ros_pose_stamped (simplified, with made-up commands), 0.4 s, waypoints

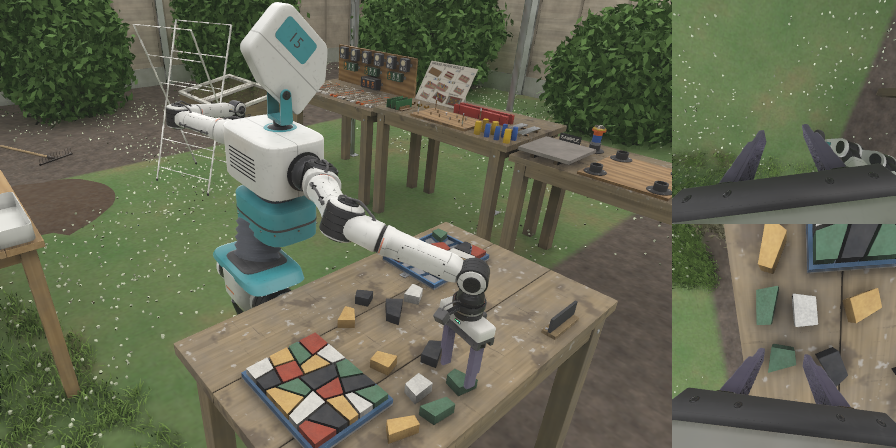R 66 -774 53, 0 0 -100, 15 99 0, 71. L 222 625 70, 1 0 -100, 49 -87 0, 68. Base. Camera -665 -1284 873, 53 71 -47, 81 -59 1
right_pose: {position: {x: 0.0663, y: -0.7742, z: 0.0529}, orientation: {x: 0.076, y: 0.997, z: 0.001, w: 0.002}}
right_gripper: {position: 0.0709}
left_pose: {position: {x: 0.2221, y: 0.6247, z: 0.0700}, orientation: {x: -0.968, y: -0.252, z: -0.003, w: 0.000}}
left_gripper: {position: 0.0676}
base: {forward: 0.0000, left: 0.0000, turn_left: 0.000}

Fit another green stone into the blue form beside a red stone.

right_pose: {position: {x: 0.0688, y: -0.7755, z: 0.0336}, orientation: {x: 0.075, y: 0.997, z: -0.001, w: 0.001}}
left_pose: {position: {x: 0.2223, y: 0.6247, z: 0.0700}, orientation: {x: -0.968, y: -0.252, z: -0.003, w: 0.000}}
